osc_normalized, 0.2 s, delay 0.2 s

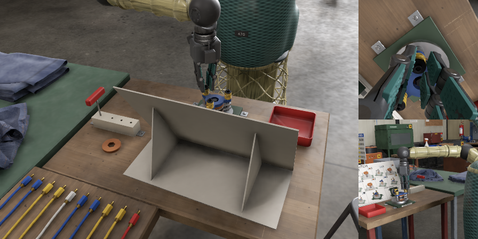R 722 8 118, 0 0 -100, -59 81 0, 17. Camera 1534 290 658, -71 -34 -62, -38 92 -7

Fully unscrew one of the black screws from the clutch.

[0.009, -0.017, 0.001, -0.010, -0.003, 0.002, 1.00]
